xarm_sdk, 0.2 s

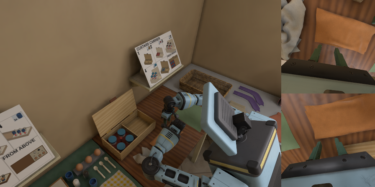R 582 -77 81, -2 0 -100, -4 100 0, 43. L 464 55 81, 18 0 -98, 3 -100 1, 42. Base. Camera 132 733 1141, 51 -57 -65, -74 -67 0
right.set_servo_cartesian([582.5, -77.0, 81.0, 179.9, -1.4, -177.7])
right.set_gripper_position(336)
left.set_servo_cartesian([464.1, 55.1, 80.8, 179.7, -10.2, 1.8])
left.set_gripper_position(327)
base.move(0.0, 0.0, 0.0)

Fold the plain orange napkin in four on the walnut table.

right.set_servo_cartesian([584.3, -56.6, 77.0, 179.9, -1.4, -178.7])
left.set_servo_cartesian([465.2, 35.9, 76.8, 179.7, -10.2, 0.8])
